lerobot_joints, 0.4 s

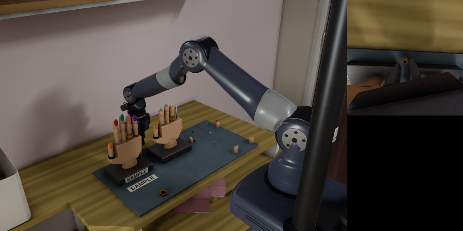R joints -14 67 52 0 61 -6, 647 152 59, 0 0 -100, 35 -94 0, 25. Torso joints 550. Base. Camera -308 746 745, 69 -56 -45, -64 -77 -3
{"j1.pos": -14.4, "j2.pos": 67.4, "j3.pos": 51.5, "j4.pos": 0.0, "j5.pos": 60.7, "j6.pos": -6.1, "grip.pos": 23, "t1.pos": 549.8, "forward.pos": 0.0, "left.pos": 0.0, "turn_left.pos": 0.0}

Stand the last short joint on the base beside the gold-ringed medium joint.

{"j1.pos": -14.4, "j2.pos": 68.9, "j3.pos": 50.6, "j4.pos": 0.0, "j5.pos": 60.5, "j6.pos": -6.0, "grip.pos": 23, "t1.pos": 549.7, "forward.pos": -0.1, "left.pos": 0.2, "turn_left.pos": 0.0}
